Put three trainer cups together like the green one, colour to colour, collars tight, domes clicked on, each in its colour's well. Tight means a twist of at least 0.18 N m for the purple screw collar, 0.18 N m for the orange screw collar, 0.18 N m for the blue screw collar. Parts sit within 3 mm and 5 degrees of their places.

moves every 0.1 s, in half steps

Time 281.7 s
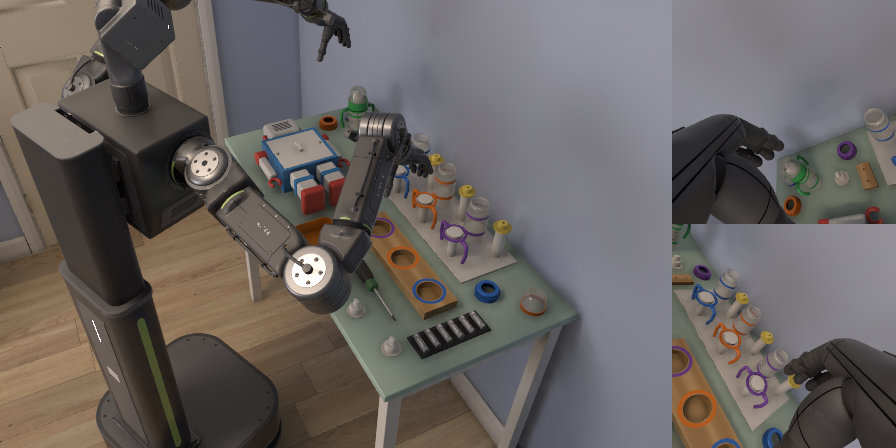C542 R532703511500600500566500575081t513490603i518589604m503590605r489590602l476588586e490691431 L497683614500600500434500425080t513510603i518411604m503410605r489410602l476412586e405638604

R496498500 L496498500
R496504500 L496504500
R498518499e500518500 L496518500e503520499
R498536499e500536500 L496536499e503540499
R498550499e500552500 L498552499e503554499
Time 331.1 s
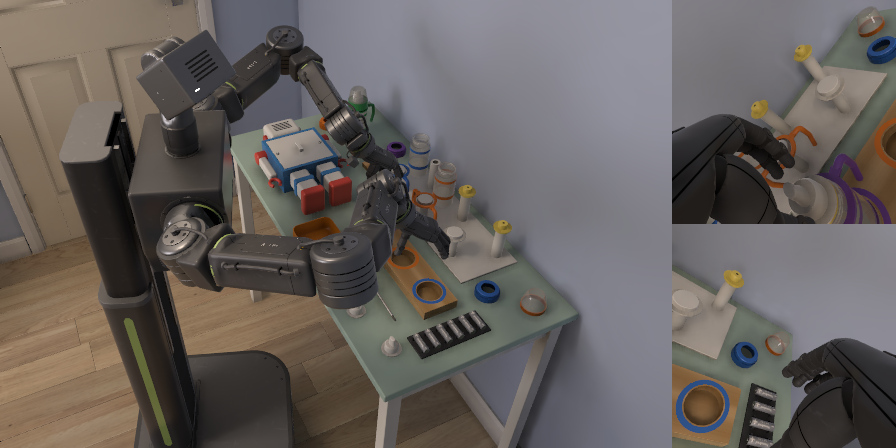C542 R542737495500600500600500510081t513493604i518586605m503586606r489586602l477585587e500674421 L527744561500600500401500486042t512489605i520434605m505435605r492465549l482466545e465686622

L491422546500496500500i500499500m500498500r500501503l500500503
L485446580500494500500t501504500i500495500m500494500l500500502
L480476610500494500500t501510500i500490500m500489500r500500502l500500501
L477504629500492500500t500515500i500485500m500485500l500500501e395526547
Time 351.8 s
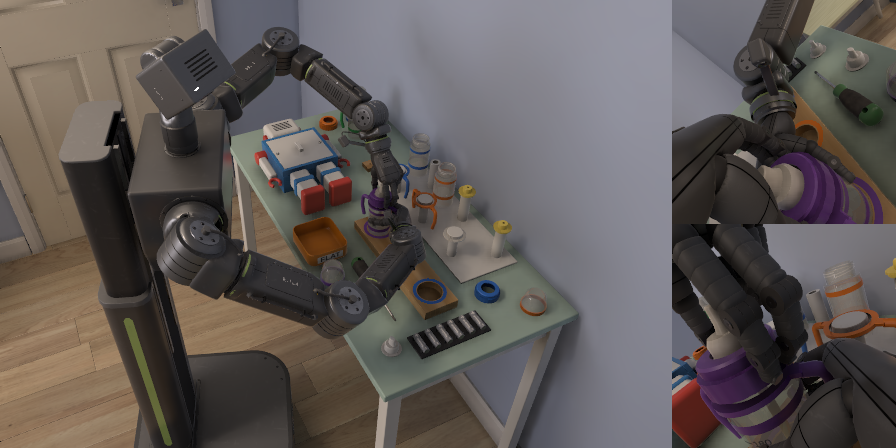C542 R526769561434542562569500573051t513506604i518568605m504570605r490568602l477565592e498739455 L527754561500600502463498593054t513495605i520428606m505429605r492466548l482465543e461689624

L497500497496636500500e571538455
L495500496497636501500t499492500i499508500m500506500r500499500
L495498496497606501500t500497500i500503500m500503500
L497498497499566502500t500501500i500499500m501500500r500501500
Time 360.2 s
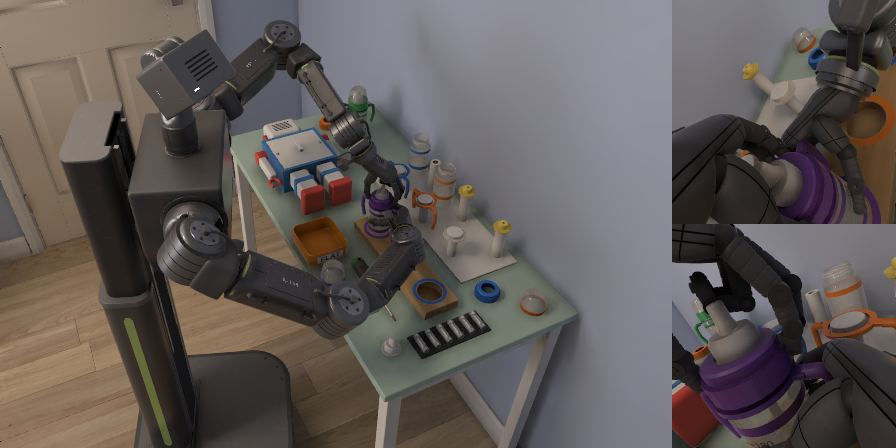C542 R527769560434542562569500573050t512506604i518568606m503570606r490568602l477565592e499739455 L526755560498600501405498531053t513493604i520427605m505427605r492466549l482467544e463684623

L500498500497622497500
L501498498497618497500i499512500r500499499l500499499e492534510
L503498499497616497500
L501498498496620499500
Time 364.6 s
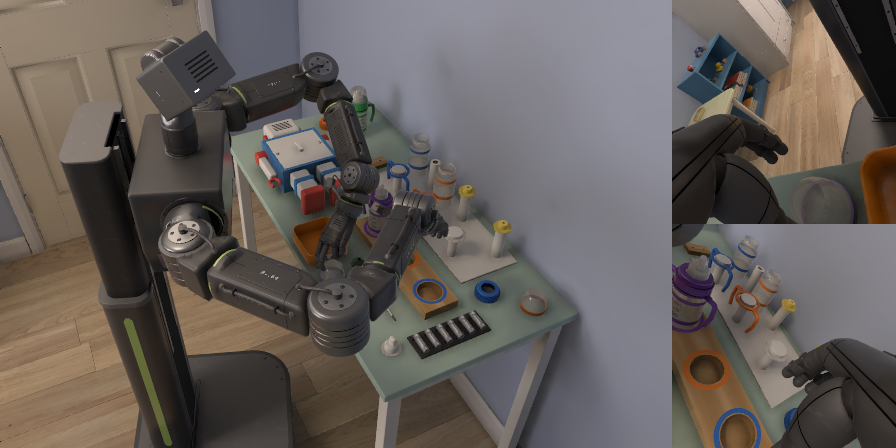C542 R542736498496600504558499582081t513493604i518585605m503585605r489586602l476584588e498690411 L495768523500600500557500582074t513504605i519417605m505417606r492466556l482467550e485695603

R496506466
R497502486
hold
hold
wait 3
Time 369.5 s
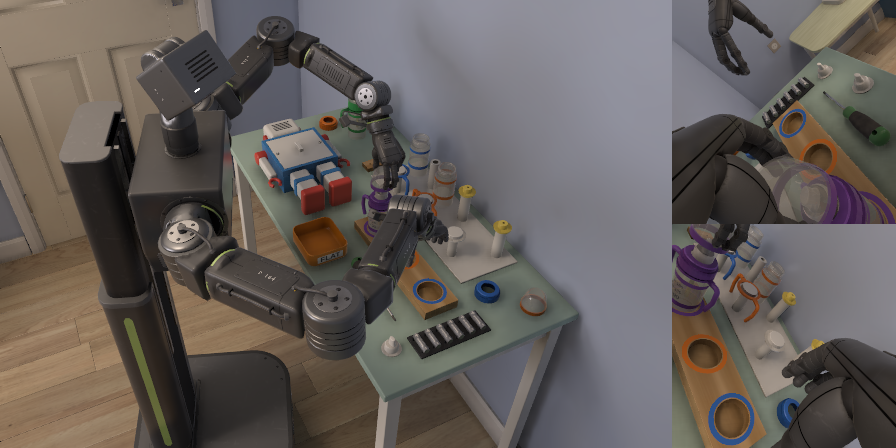C542 R543737496500600500557500583081t513493604i518585605m503585605r489586602l476584588e496689409 L527741560500600500458500591047t513494605i520434605m505434605r491465547l482465542e460682624

L498522499501496498500
L498506499
hold
hold
L497504497
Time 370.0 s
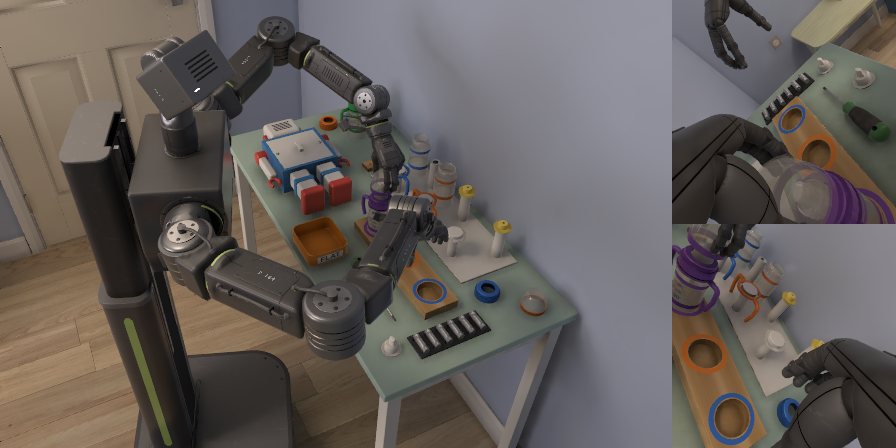C542 R542737496500600500557500583081t513493604i518585605m503585605r489586602l476584588e496689409 L527743560500600500457500590049t513495605i520434605m505433605r491465547l482465542e460682624

L495508491
L495512491
L496514494
L496520499
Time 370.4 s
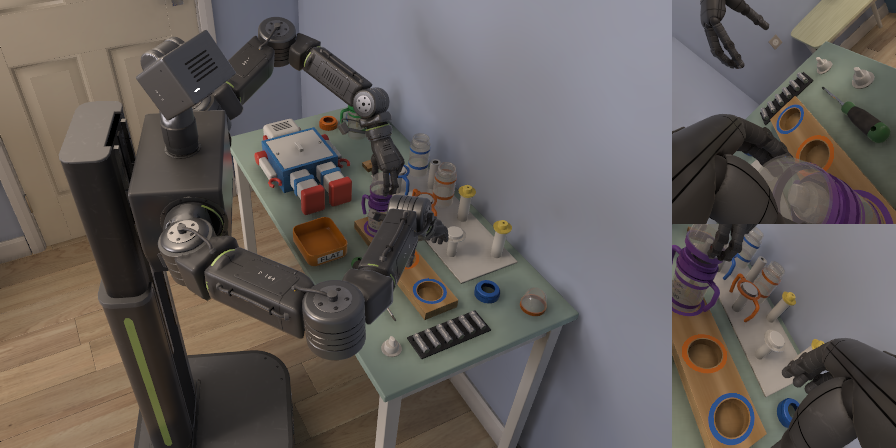C542 R542737496500600500557500583081t513493604i518585605m503585605r489586602l476584588e496689409 L526744559500600500457500590050t513496605i520434605m505433606r491465547l482465542e460682624

L498522499
L498522499
L498518499
L496512499
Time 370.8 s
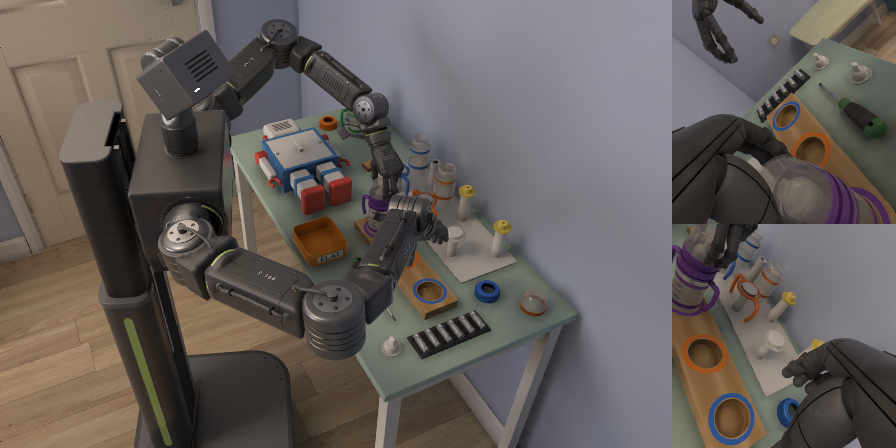C542 R542737496500600500557500583081t513493604i518585605m503585605r489586602l476584588e496689409 L526748559500600500457500590050t513496605i520434605m505433606r491465547l482465542e461684624

L498506499
hold
hold
hold
L498506499
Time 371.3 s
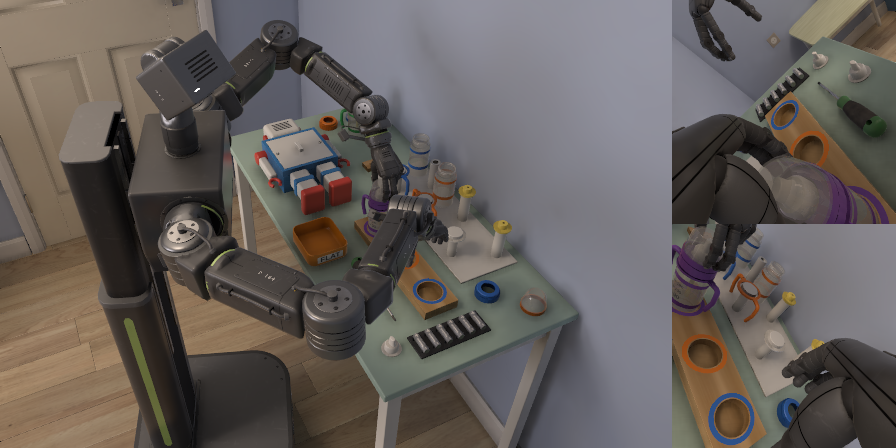C542 R542737496500600500557500583081t513493604i518585605m503585605r489586602l476584588e496689409 L526749559500600500457500590050t513496605i520433605m505433606r491465547l482465542e461684624

L498512499
L498518499
L497524501
L497528501
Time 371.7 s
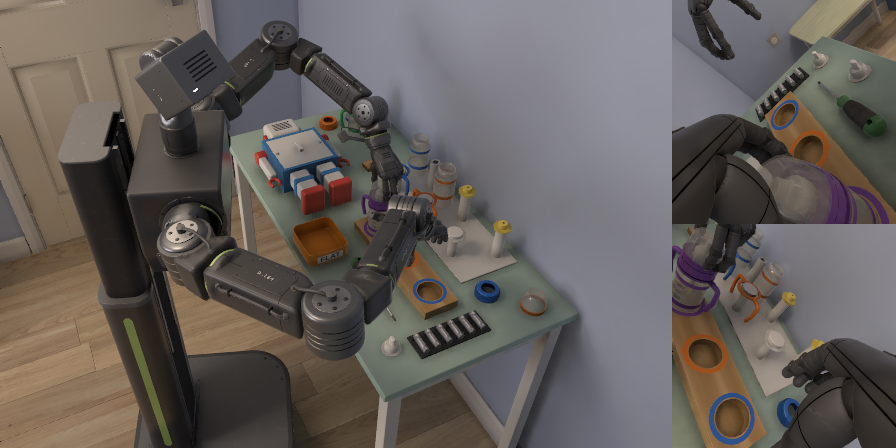C542 R542736495500600500557500583081t513493604i518585605m503585605r489586602l476584588e496689409 L526750559501600500457500590050t513497604i520434605m505434605r491465547l482465542e462684623

L497530501
hold
L497526503
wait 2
L497514503
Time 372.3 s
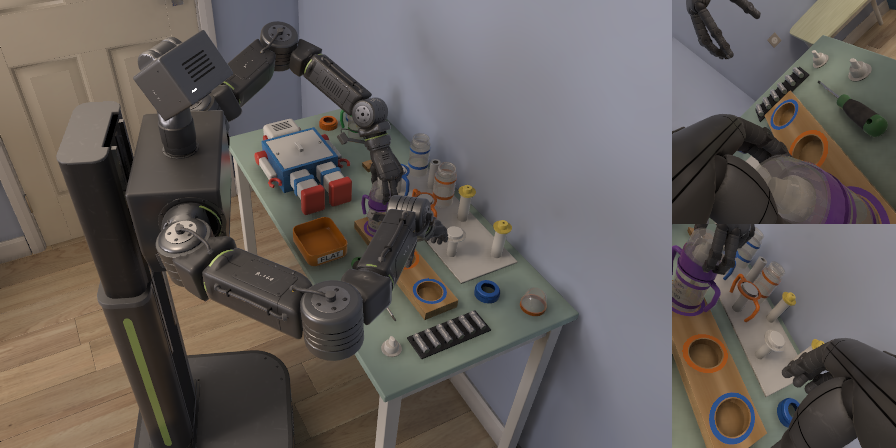C542 R542736495500600500557500583081t513493604i518585605m503585605r489586602l476584588e496689409 L527750559501600500457501590051t512498604i520434605m505434604r491465547l482465542e462685623

L497504503
L497496503
L497488503e498490499
L497484501
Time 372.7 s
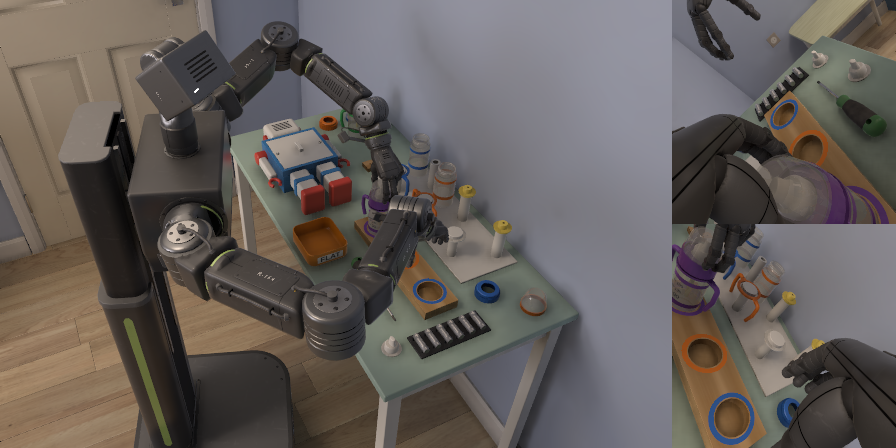C542 R543737496500600500557500583081t513493604i518585605m503585605r489586602l476584588e496689409 L527750559500600500457500590051t512497604i520434605m505433605r491465547l482465542e461685624

L497482501
hold
hold
Lt501484500m500508498r500499500
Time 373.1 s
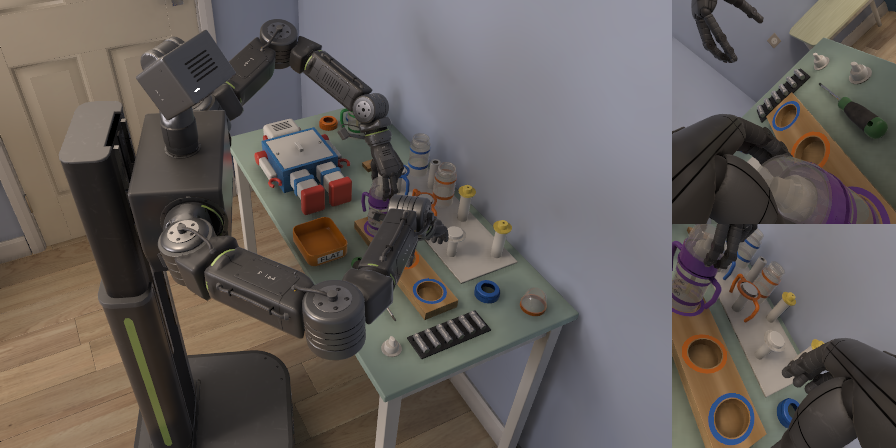C542 R542736496500600500557500583081t513493604i518585605m503585605r489586602l476584588e496689409 L526748559500600500457500590050t512496604i520433605m505433605r491465547l482465542e461683624

hold
hold
L496498499
hold
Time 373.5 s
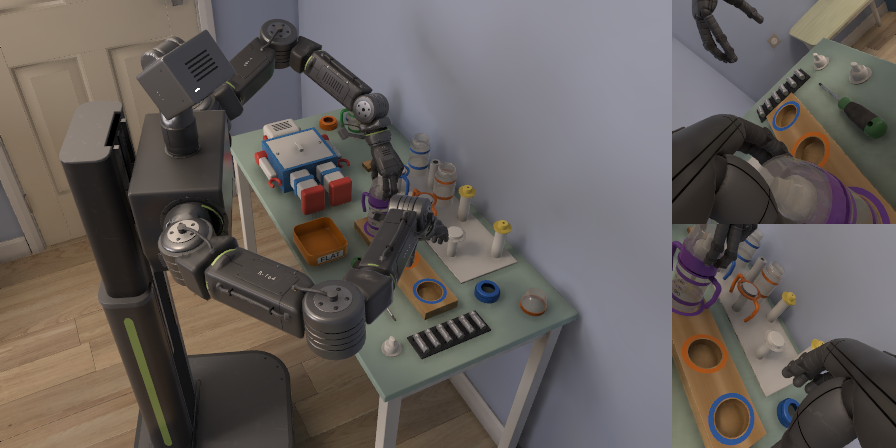C542 R542736496500600500557500583081t513493604i518585605m503585605r489586602l476584588e496689409 L526748559500600500457500590051t513497605i520434605m505433605r491464547l482465542e461683624

hold
hold
L498506499
L498512499t500488500i499506500m500506499
L498514499t500496500i500502500m500502500
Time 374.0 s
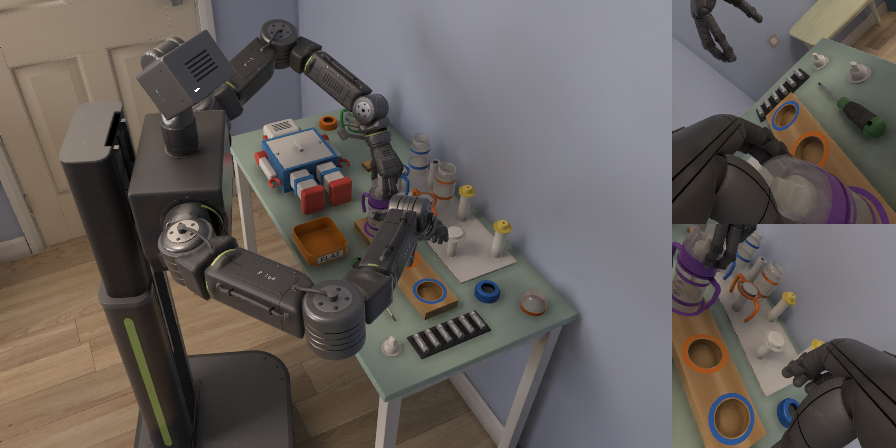C542 R542736496500600500557500583081t513493604i518585605m503585605r489586602l476584588e496689409 L526749559500600500457500590051t512497605i520433605m505433605r491464547l482465542e461684624

Lt500501500i500499500m500499500
Lt500501500i500499500m500499500
L498498499t500501500i500498500m500498500
Lt500502500i500497500m500498500
L498490499t500505500i500493500m500493500r500501501l500500501
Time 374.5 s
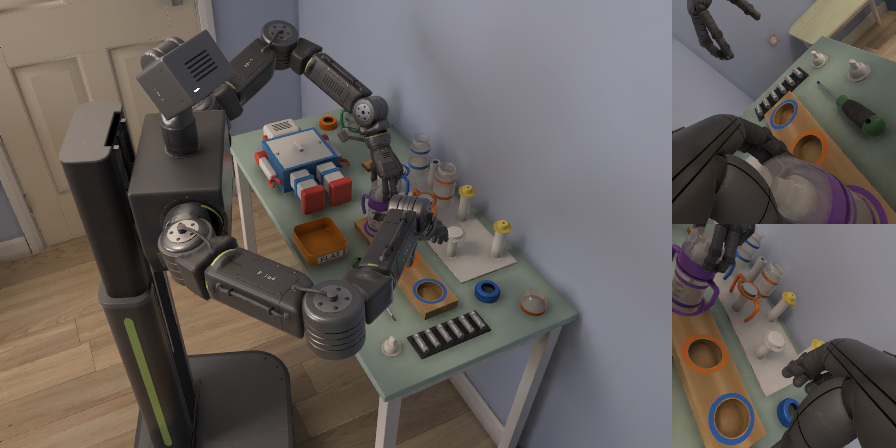C542 R542736496500600500557500583081t513493604i518585605m503585605r489586602l476584588e496689409 L526750559500600500457500590056t512499604i520431606m505431605r491464547l482465542e461684624

L498466499t500508500i500487500m500488500l500501503
L500438500500498500500t500505500m500489500r500501505l500502505
L512422509500492500500t501500500r500501504l500501503e493470497
L527422519500482500500t500497500i499501500m500502500r500501507l501501505
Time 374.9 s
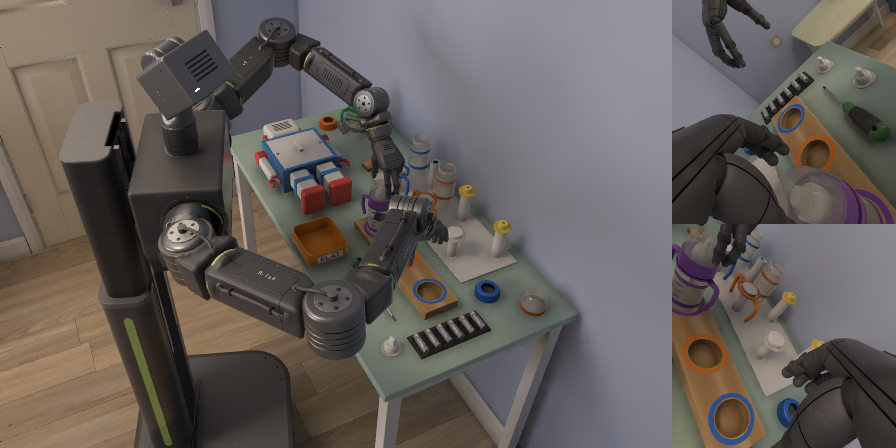C542 R542737496500600500556500583081t513493604i518585605m503585605r489586602l476584588e496689409 L527742560500600500456500590074t512506605i520418606m505419606r492466551l481467547e460682624

L555444541500474500500t500495500i499503500
L582468560500466500500t500496500i500503500r500500503
L600492574500462500500t500499500i500499500m500500499
L608510579500460500500t500495501i500501500m500503500r500500499l500500499e543504474
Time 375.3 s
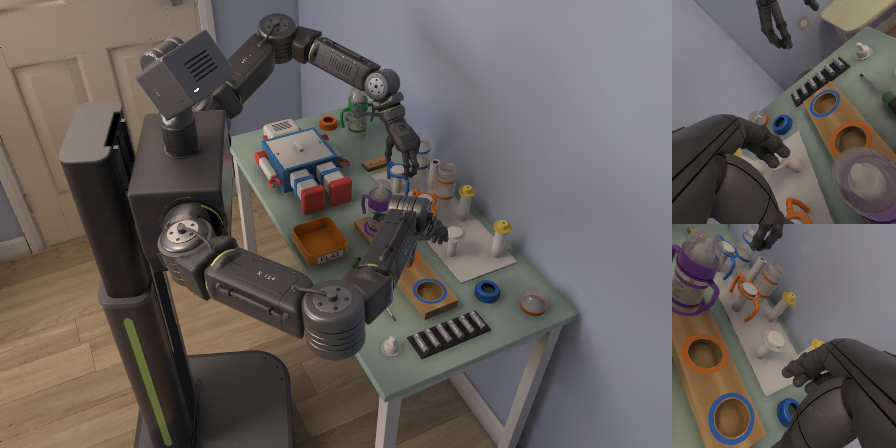C542 R542736496500600500557500582081t513493604i518585605m503585605r489586602l476584588e496689409 L538735568500600500441500581066t513501605i520421606m505422605r492466556l482468550e462680622

L610522580500460500500t500499500i500501500m501500500r500501500l500499500
L612528581501460498500t500497500i500500499m500502500r500501500
L611534583503460499500t500492500i500502500m500504500r500500499l500500499
L608536579503460499500t500501500i500501500m500499500r500499500l500501500
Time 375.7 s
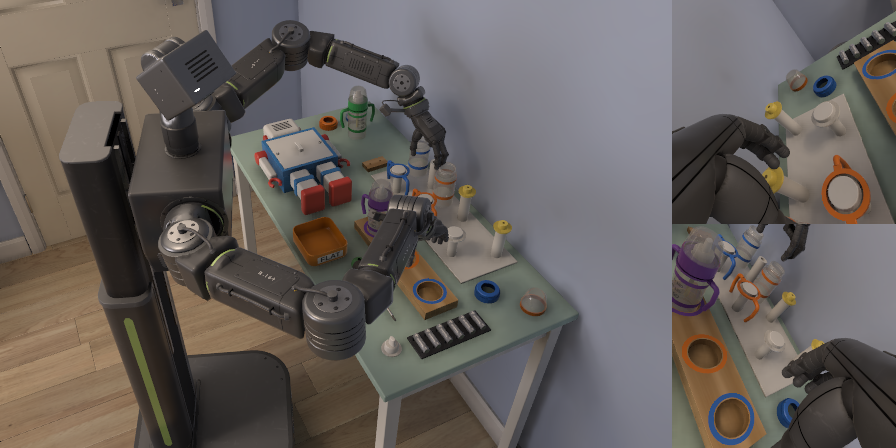C542 R542736496500600500557500582081t513493604i518585605m503585605r489586602l476584588e496689409 L557739581499600499425500566061t513497605i520422605m505425605r492467555l482467550e470682617

L597538571503462499500t500502499e561534449
L580538559501468496500l500500501e558534452
L551528540501478496500
L526516521t500501500
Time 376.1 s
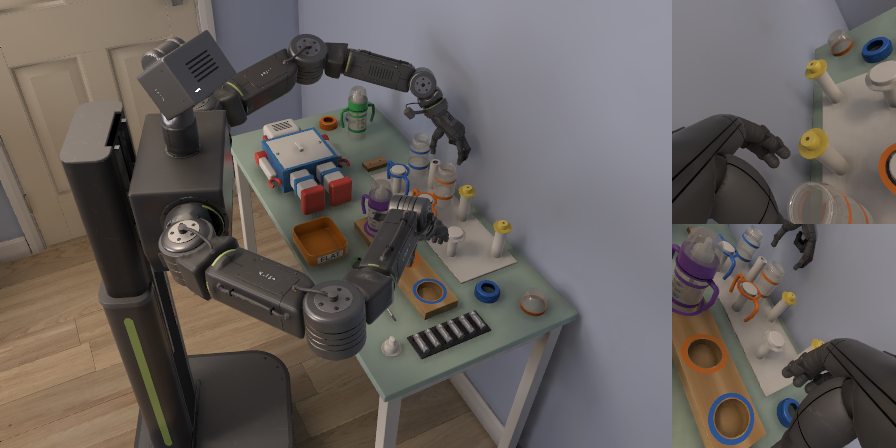C542 R543737496500600500557500582081t513493604i518585605m503585605r489586602l476584588e496689409 L571745592499600499414500551063t513498604i520423606m505423605r492466555l482467550e479687610

hold
hold
hold
hold
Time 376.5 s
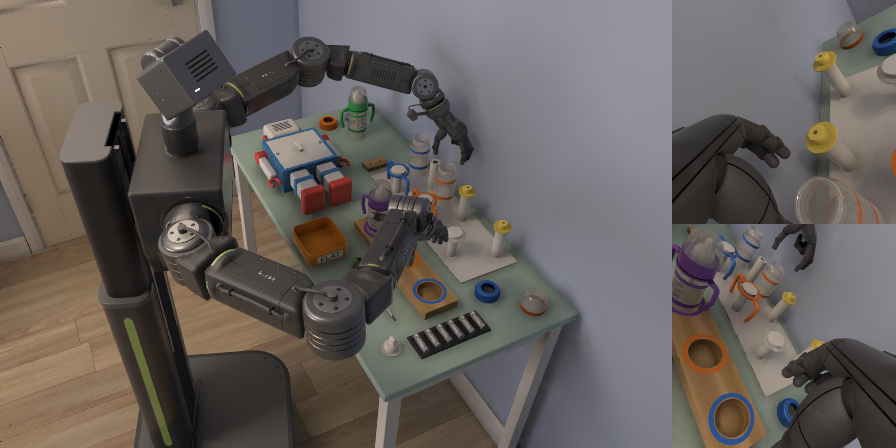C542 R542736496500600500557500582081t513493604i518585605m503585605r489586602l476584588e496689409 L572746593500600500413500549064t513499604i520423606m505423605r492466555l482467550e480688609

L498514499
L498528499t500496500i500502500m500503500
L498538499t500494500i500504500m500505500
L498542499m500505500
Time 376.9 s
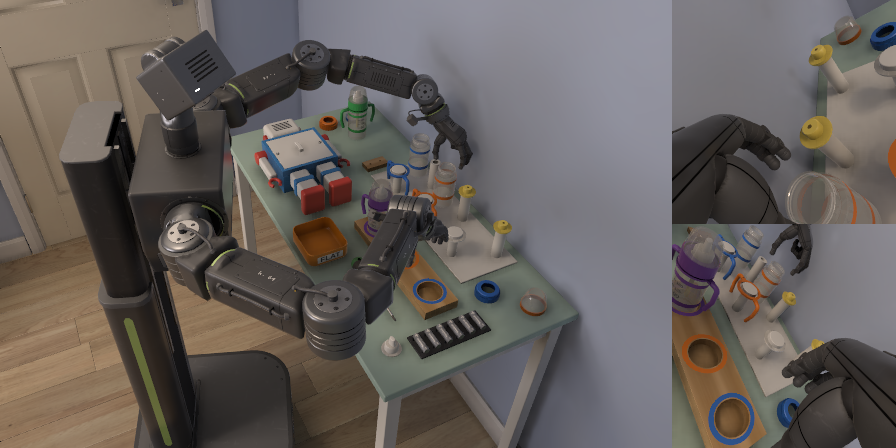C542 R542737496500600500557500583081t513493604i518585605m503585605r489586602l476584588e496689409 L573750593500600500413500549057t513495604i520425606m505426605r492466555l482467550e480690609

L498538499t500495500i500504500m500505500
L496532499t500495500i500504500m500505500
L496522499t500495500i500504500m500505500
L496514499t500495500i500504500m500505500
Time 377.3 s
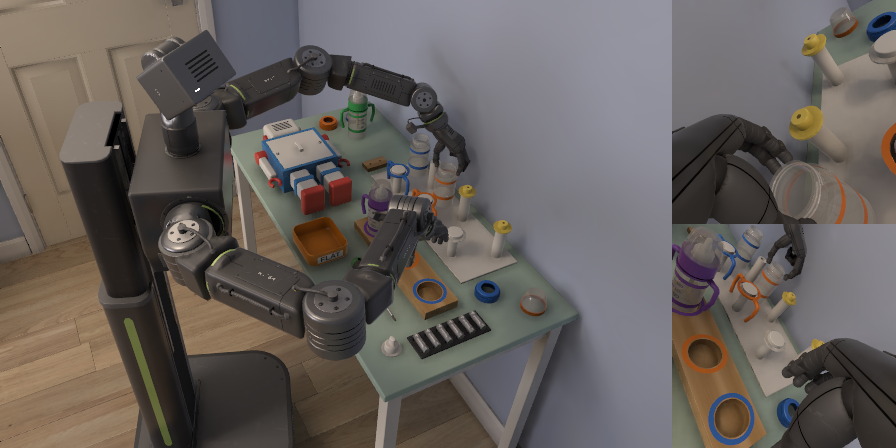C542 R542737496500600500556500583081t513493604i518585605m503585605r489586602l476584588e496689409 L572756593500600500413500549046t513490604i520430606m505432605r492466555l482467550e481693609

Lt500496500i500504500m500505500
Lt500496500i500504500m500505500
Lt500501500i500505500m500500499
Li500505500m500499500
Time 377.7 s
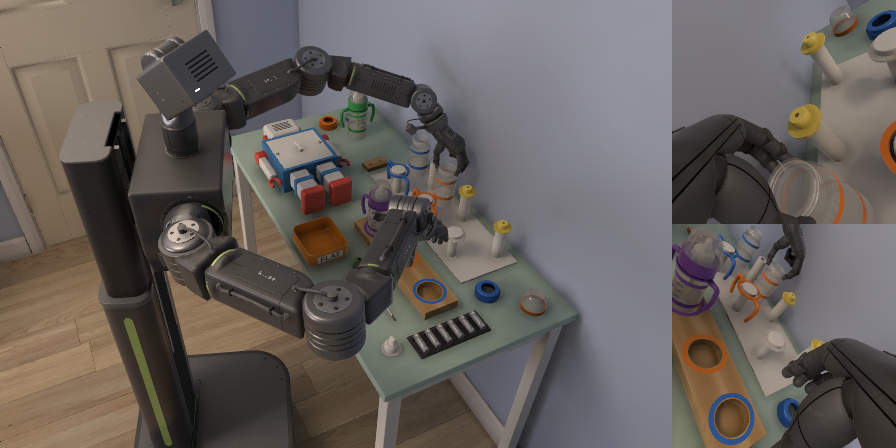C542 R542736496500600500557500583081t513493604i518585605m503585605r489586602l476584588e496689409 L572756593500600500413500549042t513489604i520434606m505434605r492466555l482467550e481694609

Lt500496500i500501500m500502500
Lt501488499i500502499m500506499r500500498l501500498
L498478499500496500500t501483498i499505499m500508498
L496440499500492500500i499507499m500508498r500500497
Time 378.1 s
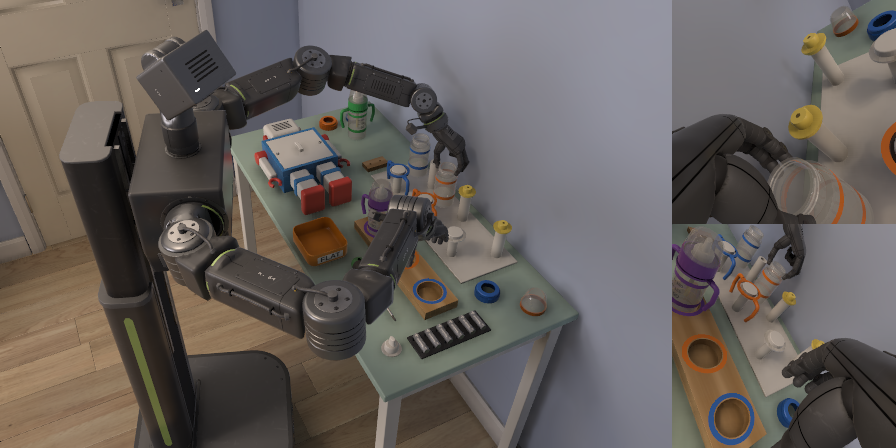C542 R543737496500600500557500583081t513493604i518585605m503585605r489586602l476584588e496689409 L573755593500600500412500548040t513487605i520434605m505435605r492466554l482467549e481693609

L494400493500484500500t501484497i499508499m500509498l501500498e488434504
L490372487500478500500r500500498
L484362474500474500500r500500498l501500498
L475364460502474501500r500500498l500500498e473424504
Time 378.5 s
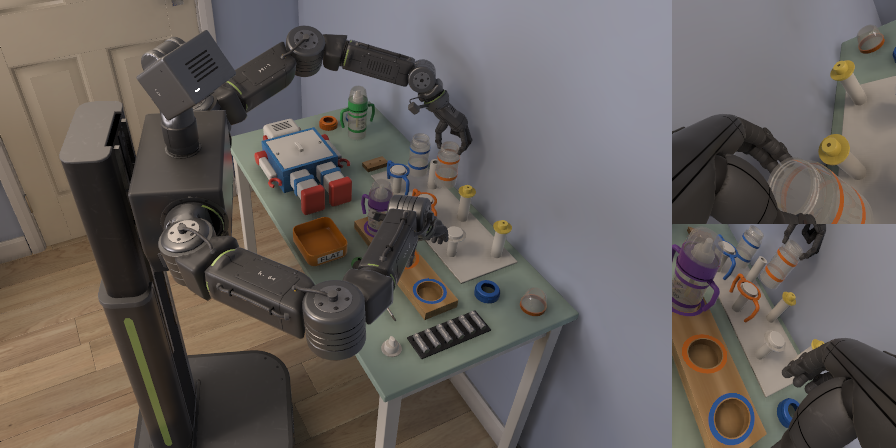C542 R542736496500600500557500583081t513493604i518585605m503585605r489586602l476584588e496689409 L571735590500600500407500537039t513487604i520434605m505436605r492466551l483467546e478681610

L463376440502474501500e468430505
L454394421500472500500r500500498l500500498e469438503
L444418403500472500500e473442498
L437442387500472500500e481446488
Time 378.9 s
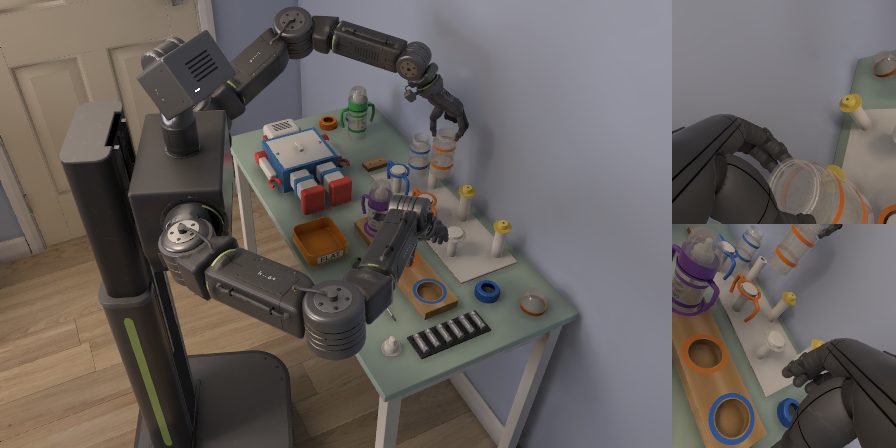C542 R542736496500600500556500583081t513493604i518585605m503585605r489586602l476584588e496689409 L564719577500600501403500523039t513487604i520434605m505436605r492466549l482467544e472670611

L430468378500472500500r500499498l500499499e491458484
L428488373498472499500
L428508373498472499500
L429524375498472499500
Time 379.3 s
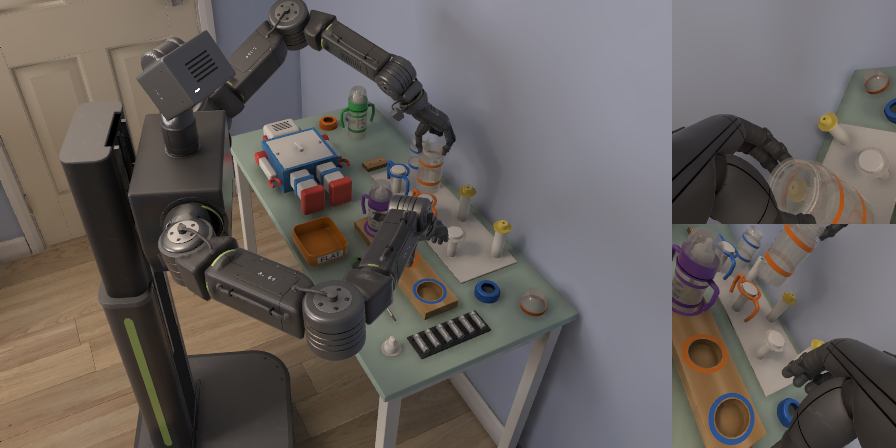C542 R542737496500600500556500583081t513493604i518585605m503585605r489586602l476584588e496689409 L553717557500600501400500507039t513487604i520434605m505436605r492465548l482466544e471663607

L432544383497472501500
L436564389497472501500e544480433
L445588405497472501500e552496428
L455608424500472500500
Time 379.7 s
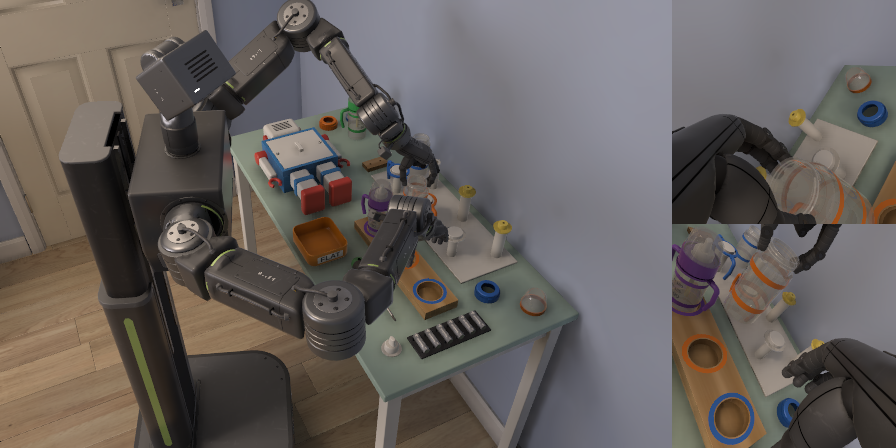C542 R542737495500600500557500583081t513493604i518585605m503585605r489586602l476584588e496689409 L543729539500600500400500491039t513487604i520434605m505436605r492465548l482466544e477659598

L467618446500474500500
L477616465498476499500
L486592481498482499500e543544463
L492556493498488499500e525524475
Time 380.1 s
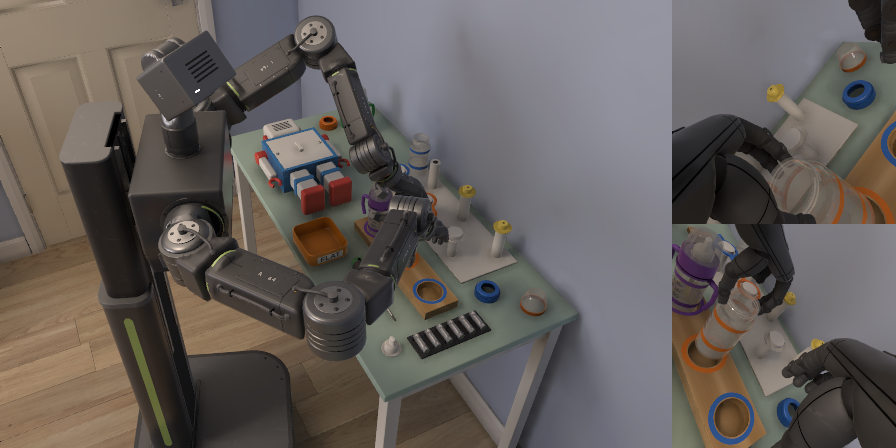C542 R543737495500600500556500583081t513493604i518585605m503585605r489586602l476584588e496689409 L540746533500600500402500479039t513487604i520434605m505436605r492465548l482466544e486665589

Le511512487
Lt500485497r499499499l500499499
hold
hold
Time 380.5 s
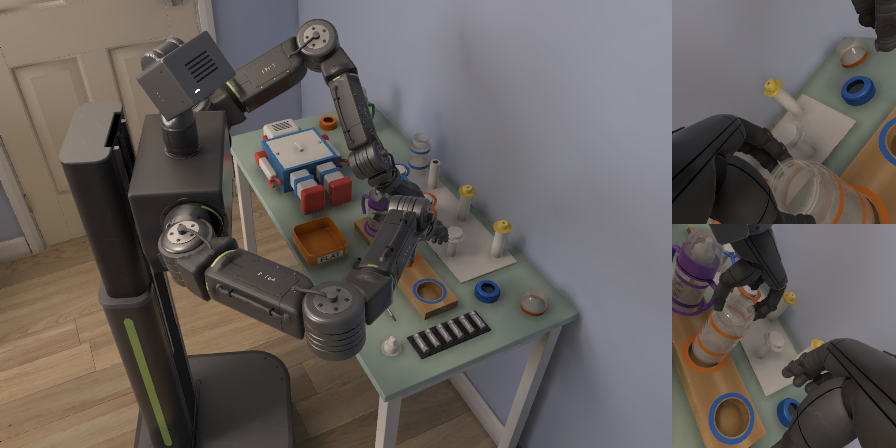C542 R542737495500600500557500583081t513493604i518585605m503585605r489586602l476584588e496689409 L540748533500600500403500477039t513487604i520434605m505436605r491465547l482465543e487666587

L496510500
L496520500e510528508
L496530500e513540511
L497534501e513542510
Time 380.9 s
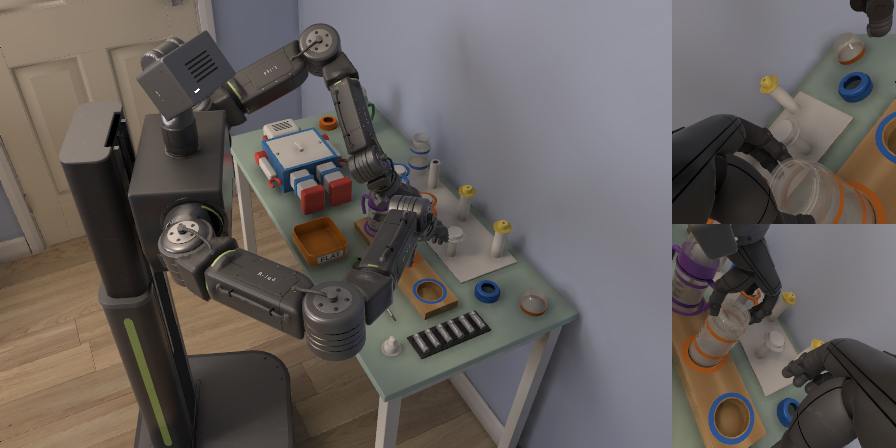C542 R542737495500600500557500583081t513493604i518585605m503585605r489586602l476584588e496689409 L540752533500600500403500477039t513487604i520435605m505436605r491465547l482465543e488669588

L497530501
L497522501
L497516501
L497510501
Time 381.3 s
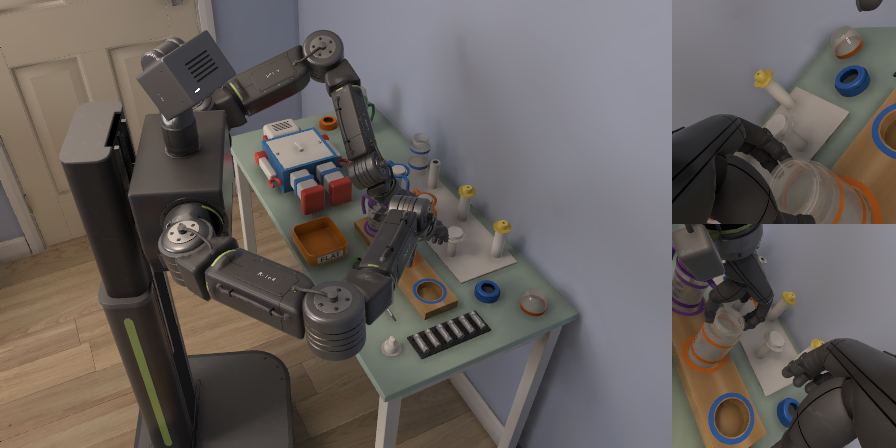C542 R542737495500600500557500583081t513493604i518585605m503585605r489586602l476584588e496689409 L540756533500600500403500477039t513487604i520435605m505436605r491465547l482465543e490674589

hold
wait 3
L497500501t500492499i500504500m500504499
L497502501t500499500i500501500m500501500
Lt500501500i500499500m500499500
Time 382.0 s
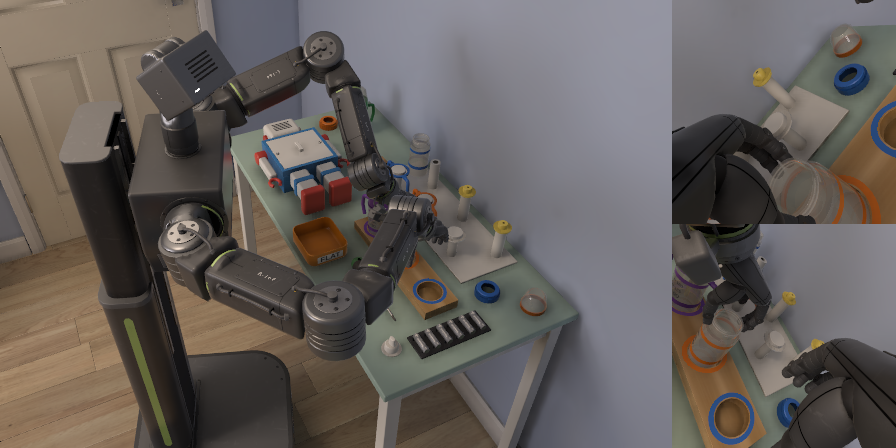C542 R542737495500600500557500583081t513493604i518585605m503585605r489586602l476584588e496689409 L540756533500600500403500477041t513489604i520434605m505435605r491465547l482465543e490674589

L497498501t500501500i500498500m500498500
Lt500502500i500497500m500498500
L498490499t500502500i500497500m500497500
L499464502t500507500i500493500m500492500r500500502l500500502
L502434507500498500500r500501503l500501502
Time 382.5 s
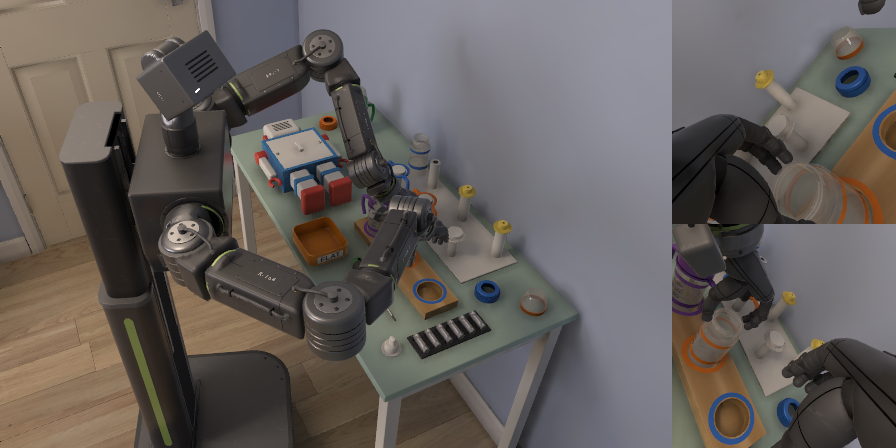C542 R543737495500600500557500583081t513493604i518585605m503585605r489586602l476584588e496689409 L540753533500600500403500477052t513493604i520428606m505429605r491465548l482465544e490673589

L509418527500496500500r500501506l501502505e470454522
L517418550500494500500l500501503
L530442581500492500500t500506500i500494500m500494500
L542470605500492500500t500510500i500490500m500490500r500500502l500500501
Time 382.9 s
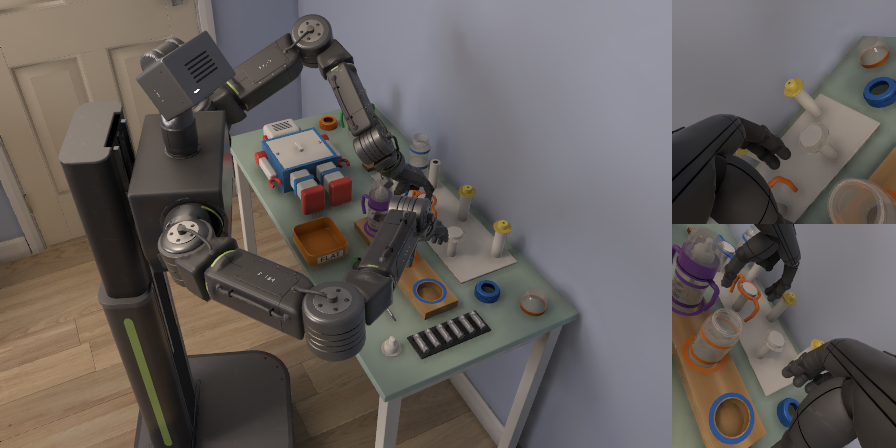C542 R542736495500600500556500583081t513493604i518585605m503585605r489586602l476584588e496689409 L543742542500600500403500474064t512499604i520422606m506423605r491466553l481467547e484667594

L549498620500492500500m500491500l501500501e471538568
L551520628500490500500r500500502l501500501
L551538628500490500500l500500501e478562560
L547552620501490498500l500500501e485568548
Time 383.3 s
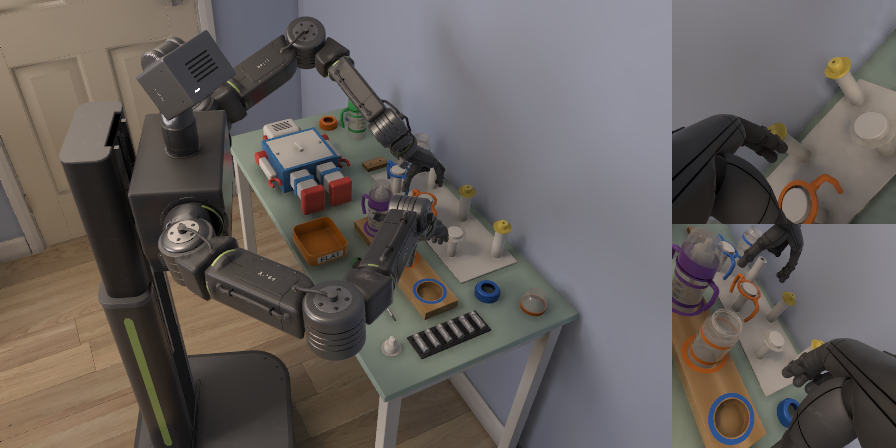C542 R542737496500600500557500582081t513493604i518585605m503585605r489586602l476584588e496689409 L552745562499600499405499469078t512506604i520415605m506416605r491466555l482467549e479674605

L536566598503490499500l500500501
L525572572503492499500
L515554543l501500501
L505530519
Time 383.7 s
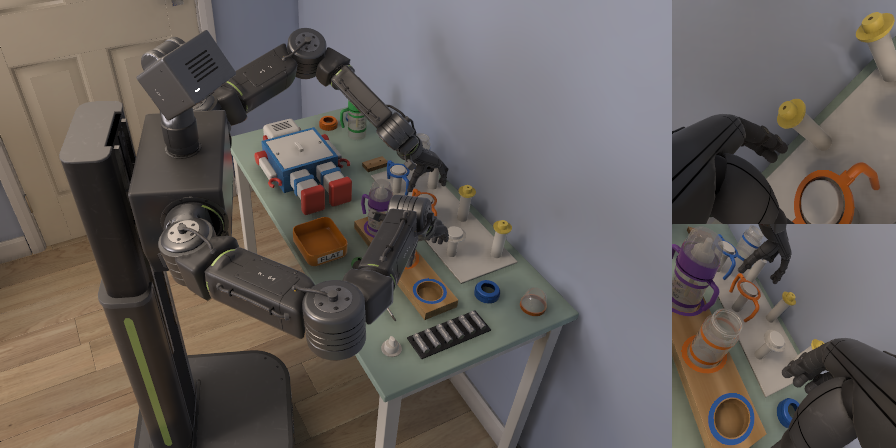C542 R543737496500600500557500582081t513493604i518585605m503585605r489586602l476584588e496689409 L556755574500600500406500465078t512506604i520415605m506416605r491466555l482467550e478683610

hold
L497502501
hold
hold
L500512496
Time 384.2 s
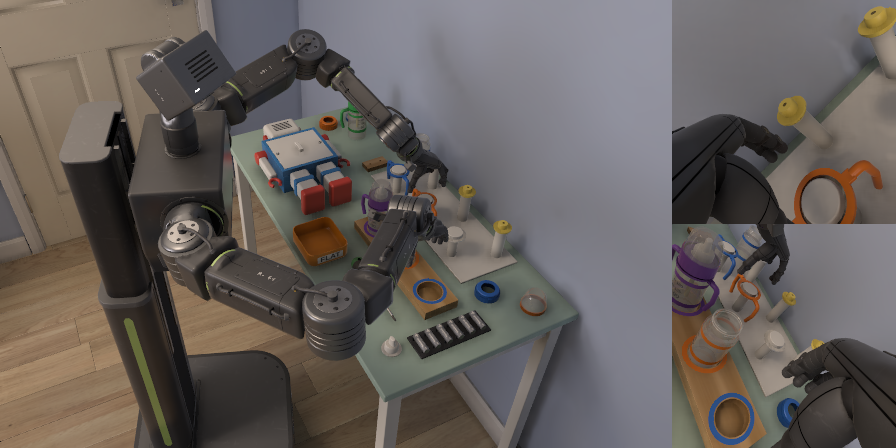C542 R542736495500600500557500583081t513493604i518585605m503585605r489586602l476584588e496689409 L556756574500600500406500465078t512506604i520415605m506416605r491466555l482467550e478683610

L500526494
L500536494
L500540496
L499538497
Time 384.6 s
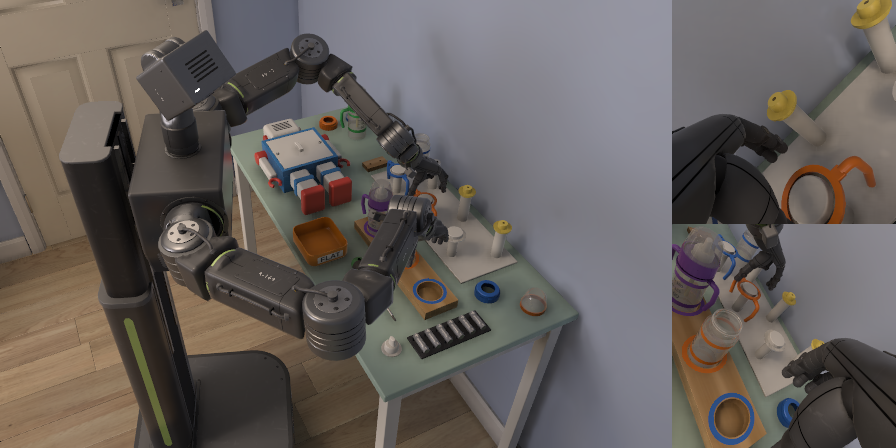C542 R542737495500600500557500583081t513493604i518585605m503585605r489586602l476584588e496689409 L557761574500600500406500465078t512506604i520415605m506416605r491466555l482467550e480686609

L498532499t500496500i500503500m500502500
L498522499t500491500i500508500m500508500
L498514499t500488500i500511500m500512500
Lt500489500i500511500m500512500
